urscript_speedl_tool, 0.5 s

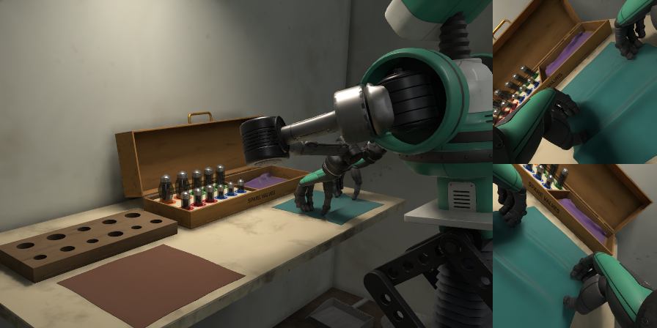R 322 413 1480, -3 100 0, -87 -3 49, 38, tips 14 16 124, 21 69 125, 4 69 125, -13 69 122, -28 71 109. L 208 413 1323, -2 100 2, 68 3 -74, 36, tips 14 -17 125, 21 -67 126, 4 -69 126, -12 -69 122, -28 -76 110. Base. Camera 1209, 0 21 98, 100 -2 0

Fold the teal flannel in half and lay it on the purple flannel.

speedl(in_tool([-0.001, 0.000, 0.001, -0.04, -0.01, -0.01]), a=5) # right
rq_move(184) # right
set_thumb([0.001, -0.005, 0.001]) # right
set_index([0.000, -0.018, 0.000]) # right
set_middle([0.000, -0.016, 0.000]) # right
set_ring([0.000, -0.020, 0.000]) # right
set_little([0.002, -0.016, 0.000]) # right
speedl(in_tool([0.000, 0.000, 0.000, 0.03, 0.01, 0.00]), a=5) # left
rq_move(195) # left
set_thumb([0.000, 0.005, 0.001]) # left
set_index([0.000, 0.018, 0.000]) # left
set_middle([0.000, 0.019, 0.000]) # left
set_ring([0.000, 0.019, 0.000]) # left
set_little([0.000, 0.011, 0.000]) # left
set_base([0.000, 0.000, 0.000])
